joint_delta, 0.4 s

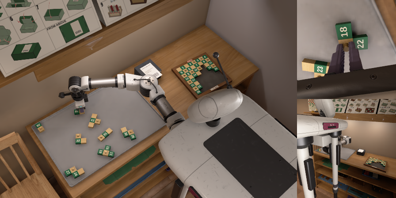R joints 14 94 -92 71 -85 90 -10, 825 226 35, 0 -1 -100, 92 -40 0, 11. Torso joints 557. Base. Camera -171 602 1593, 44 -37 -82, -62 -78 3

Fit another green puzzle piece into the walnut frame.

R502526518494522528508489 B500500500
